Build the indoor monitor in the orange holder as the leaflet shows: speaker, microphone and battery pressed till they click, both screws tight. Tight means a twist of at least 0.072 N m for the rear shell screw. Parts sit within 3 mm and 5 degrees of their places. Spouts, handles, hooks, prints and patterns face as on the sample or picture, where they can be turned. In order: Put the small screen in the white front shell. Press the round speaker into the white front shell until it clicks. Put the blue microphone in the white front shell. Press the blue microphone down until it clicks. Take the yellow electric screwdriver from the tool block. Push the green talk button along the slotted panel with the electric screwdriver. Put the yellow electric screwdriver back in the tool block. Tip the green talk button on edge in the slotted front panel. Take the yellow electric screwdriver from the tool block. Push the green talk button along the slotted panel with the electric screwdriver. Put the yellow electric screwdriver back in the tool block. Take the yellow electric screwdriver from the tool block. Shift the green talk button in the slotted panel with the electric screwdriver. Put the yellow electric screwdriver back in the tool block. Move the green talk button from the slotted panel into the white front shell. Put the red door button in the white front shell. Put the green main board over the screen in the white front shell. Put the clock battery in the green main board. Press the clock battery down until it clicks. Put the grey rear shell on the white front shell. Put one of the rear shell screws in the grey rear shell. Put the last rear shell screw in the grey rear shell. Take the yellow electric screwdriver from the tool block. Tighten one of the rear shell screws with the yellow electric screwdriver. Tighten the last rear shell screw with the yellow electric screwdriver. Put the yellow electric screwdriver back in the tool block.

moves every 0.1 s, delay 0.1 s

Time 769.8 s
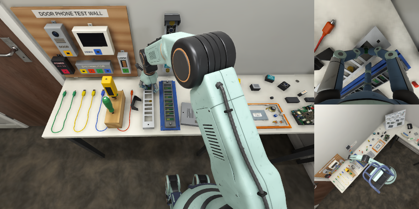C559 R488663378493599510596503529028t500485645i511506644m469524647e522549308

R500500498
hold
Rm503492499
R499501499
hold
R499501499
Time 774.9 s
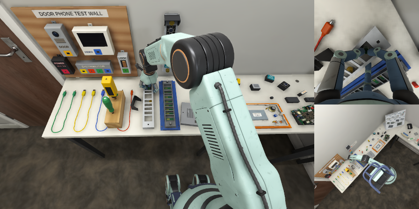C558 R487663379494599510596503529026t500487644i509506644m470524646e521551309

hold
hold
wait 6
R497502500
hold
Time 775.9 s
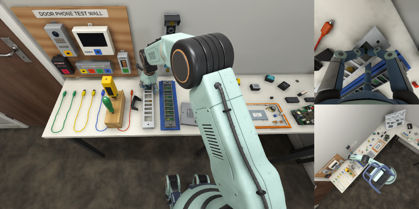C558 R488663379494599510596503529025t500487644i509506644m470523646e521550308

R497501501
hold
R498501501
R498500500
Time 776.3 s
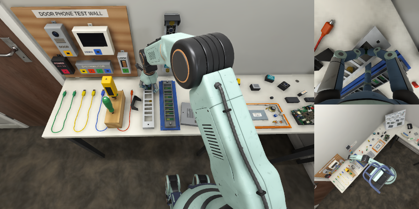C558 R488663379494599510596503529025t500487644i509506644m470523646e521550308

hold
hold
R498499501
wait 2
R498499500
R498498500
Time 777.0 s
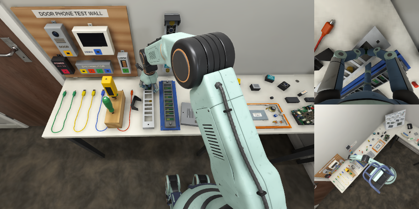C558 R488663379494599510596503529025t500487644i509505643m469523647e521550308

hold
hold
R498498500
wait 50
Rt500500501i501500501m507490498
R499499500t500499501m506491498
Ri502501501
R500499499m505491498
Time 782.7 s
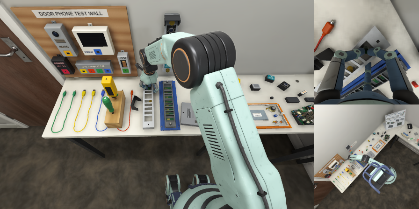C558 R488663378493599510596503529026t500486645i510506644m470523647e522550308

Rt500499500
R500500499
R500500499
hold
Rm503493499
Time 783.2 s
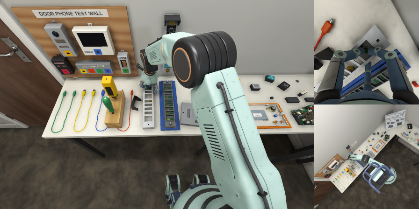C558 R488663378493599510596503529027t500485645i511506645m471522647e522549308

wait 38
R500500499
R500500498
hold
hold
R499500498
hold
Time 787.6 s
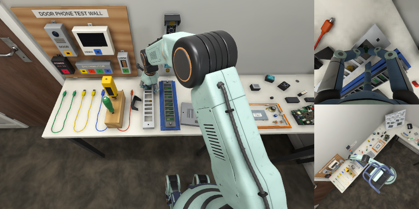C559 R488663378493599510596503529026t500485645i511506645m472522647e522549308

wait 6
R499501499
hold
R499501499
R499502499
hold
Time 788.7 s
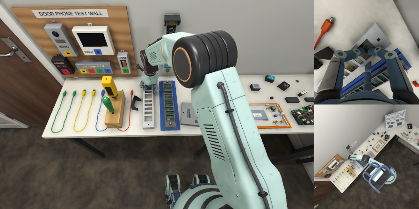C558 R488663378493599510596503529025t500485645i511506645m473522646e522549308

R499502500
R499503500
hold
R498503499
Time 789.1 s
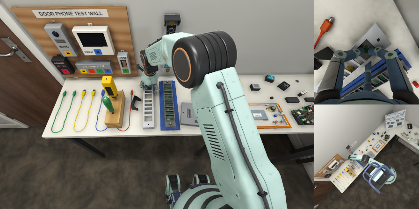C558 R488664378494599510596503529025t500485645i511506645m473522646e522549308

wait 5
Rt500501500i498499499m503492499
Rt500502500m504491499
hold
Ri498498499
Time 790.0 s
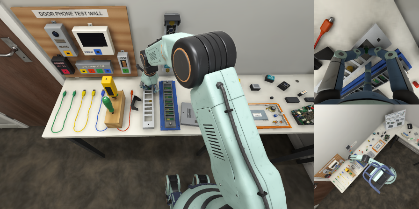C558 R488664378494599510596503529024t500486645i511507645m473521646e522549308

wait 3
Rt500501499
hold
hold
R499502500
hold
Rm504492499
hold
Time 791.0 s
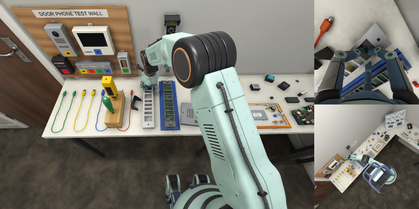C558 R489663378494599510596503529024t500486644i511507645m474521646e522549308

hold
R498501500
R498500500
R498499500m504493498
R498498499
R498498499
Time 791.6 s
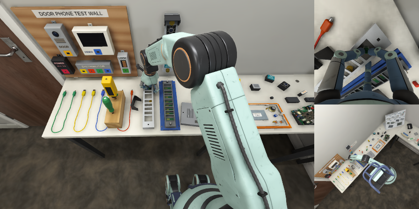C558 R488663378494599510596503529024t500486644i510506644m473521647e522549308

R499498500
R499498500
Rm505491498
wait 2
R499494500
